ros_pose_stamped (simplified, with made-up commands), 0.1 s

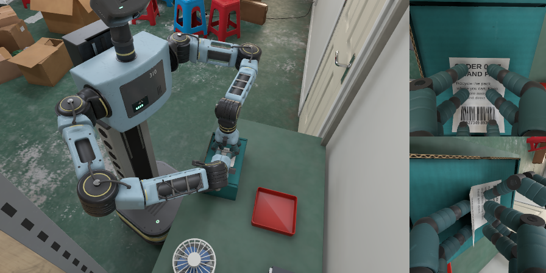R 438 28 128, -27 65 -71, -27 66 71, 13, tips 19 -15 131, 19 15 130, -19 14 131, -19 -13 131. L 413 88 114, 3 1 -100, 92 38 3, 22, tips 19 19 131, 19 -19 131, -19 -19 131, -19 19 131. Base. Camera 703 -455 911, -38 53 -76, 80 60 1
right_pose: {position: {x: 0.4377, y: 0.0284, z: 0.1282}, orientation: {x: 0.178, y: -0.907, z: -0.375, w: 0.074}}
right_gripper: {position: 0.0131}
right_thumb: {thumb_x: 0.0189, thumb_y: -0.0145, thumb_z: 0.1307}
right_index: {index_x: 0.0186, index_y: 0.0148, index_z: 0.1302}
right_middle: {middle_x: -0.0186, middle_y: 0.0138, middle_z: 0.1314}
right_ring: {ring_x: -0.0186, ring_y: -0.0134, ring_z: 0.1311}
left_pose: {position: {x: 0.4129, y: 0.0885, z: 0.1135}, orientation: {x: 0.557, y: 0.830, z: 0.013, w: 0.011}}
left_gripper: {position: 0.0216}
left_thumb: {thumb_x: 0.0186, thumb_y: 0.0186, thumb_z: 0.1310}
left_index: {index_x: 0.0186, index_y: -0.0193, index_z: 0.1309}
left_middle: {middle_x: -0.0186, middle_y: -0.0190, middle_z: 0.1310}
left_ring: {ring_x: -0.0186, ring_y: 0.0187, ring_z: 0.1309}
base: {forward: 0.0000, left: 0.0000, turn_left: 0.000}

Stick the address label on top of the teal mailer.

right_pose: {position: {x: 0.4407, y: 0.0238, z: 0.1286}, orientation: {x: 0.178, y: -0.907, z: -0.375, w: 0.075}}
right_gripper: {position: 0.0271}
right_thumb: {thumb_x: 0.0189, thumb_y: -0.0245, thumb_z: 0.1307}
right_index: {index_x: 0.0186, index_y: 0.0195, index_z: 0.1306}
right_middle: {middle_x: -0.0186, middle_y: 0.0198, middle_z: 0.1313}
right_ring: {ring_x: -0.0186, ring_y: -0.0255, ring_z: 0.1301}
left_pose: {position: {x: 0.4127, y: 0.0888, z: 0.1070}, orientation: {x: 0.557, y: 0.831, z: 0.010, w: 0.007}}
left_gripper: {position: 0.0231}
left_thumb: {thumb_x: 0.0186, thumb_y: 0.0198, thumb_z: 0.1318}
left_index: {index_x: 0.0186, index_y: -0.0190, index_z: 0.1312}
left_middle: {middle_x: -0.0186, middle_y: -0.0191, middle_z: 0.1311}
left_ring: {ring_x: -0.0186, ring_y: 0.0194, ring_z: 0.1312}
base: {forward: 0.0002, left: 0.0000, turn_left: 0.000}
